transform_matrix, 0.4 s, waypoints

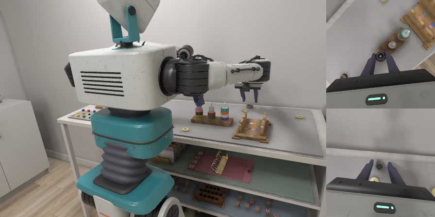R 763 -262 60, 57 0 -82, 0 -100 0, 54. L 488 -69 118, 22 -13 -97, -50 -87 0, 36. Base. Camera -515 -503 476, 79 52 -33, 52 -85 -9
right matrix: 0.819 0.000 0.574 0.763 -0.001 -1.000 0.003 -0.262 0.574 -0.003 -0.819 0.060; gripper: 0.054
left matrix: 0.837 -0.500 0.225 0.488 -0.483 -0.866 -0.126 -0.069 0.258 -0.003 -0.966 0.118; gripper: 0.036
base: 0.000 0.000 0.000

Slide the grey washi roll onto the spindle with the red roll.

right matrix: 0.819 0.000 0.573 0.763 -0.002 -1.000 0.003 -0.262 0.573 -0.003 -0.819 0.060
left matrix: 0.837 -0.500 0.224 0.489 -0.483 -0.866 -0.126 -0.068 0.258 -0.003 -0.966 0.104; gripper: 0.035
